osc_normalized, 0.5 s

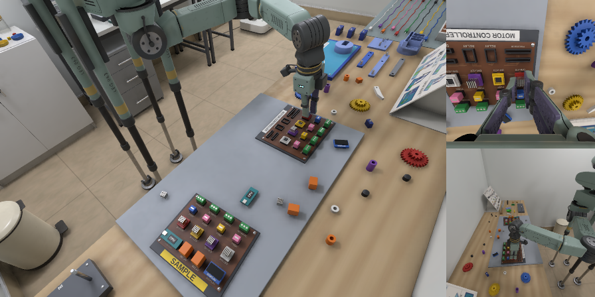R 738 159 54, 10 9 -99, 4 99 9, 13. Base. Camera 931 -442 570, -47 47 -75, 78 61 -10

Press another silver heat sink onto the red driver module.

[0.014, 0.016, -0.040, -0.140, 0.149, 0.005, 0.90, 0.000, 0.000, 0.000]
